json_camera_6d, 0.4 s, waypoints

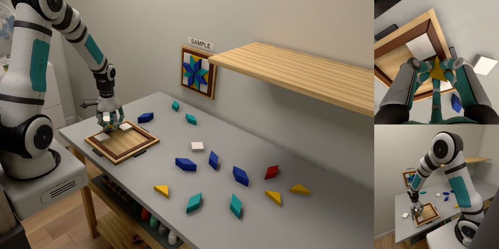R -338 5 1239, -4 85 52, 53 -43 73, 32, tips 0 -22 147, 23 -7 146, 16 20 147, -14 19 147, -23 -8 146. Base. Camera 722, 4 -85 -52
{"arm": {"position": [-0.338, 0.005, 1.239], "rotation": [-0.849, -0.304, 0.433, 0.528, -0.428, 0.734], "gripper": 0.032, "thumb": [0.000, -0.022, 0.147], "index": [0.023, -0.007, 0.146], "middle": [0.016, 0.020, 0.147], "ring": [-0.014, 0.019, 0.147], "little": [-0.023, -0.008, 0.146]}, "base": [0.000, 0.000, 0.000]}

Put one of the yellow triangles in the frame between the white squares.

{"arm": {"position": [-0.336, 0.007, 1.241], "rotation": [-0.858, -0.298, 0.419, 0.513, -0.432, 0.742], "gripper": 0.016, "thumb": [0.000, -0.018, 0.145], "index": [0.019, -0.008, 0.145], "middle": [0.010, 0.017, 0.145], "ring": [-0.010, 0.015, 0.145], "little": [-0.020, -0.004, 0.145]}, "base": [0.000, 0.000, 0.000]}
